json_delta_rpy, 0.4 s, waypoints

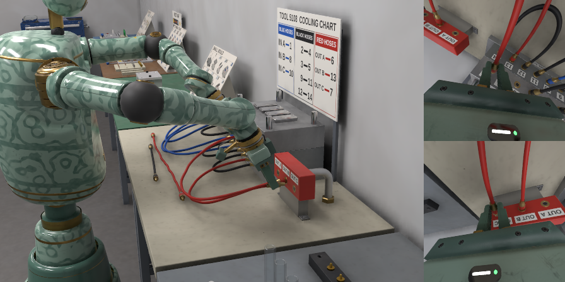R 568 -383 111, 43 -4 -90, 6 100 -1, 14. L 570 -86 153, 54 -29 -79, -4 93 -37, 14. Base. Camera 129 -1578 656, 22 92 -32, 97 -24 -4

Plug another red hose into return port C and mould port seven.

{"right": {"position": {"x": 19.2, "y": 8.2, "z": -21.4}, "rotation": {"roll": -0.1, "pitch": 0.1, "yaw": 2.8}, "grip": 0.00}, "left": {"position": {"x": 16.8, "y": -11.2, "z": -23.6}, "rotation": {"roll": -2.0, "pitch": -0.3, "yaw": -2.7}, "grip": 0.00}, "base": {"forward": -0.2, "left": 0.1, "turn_left": 0.0}}
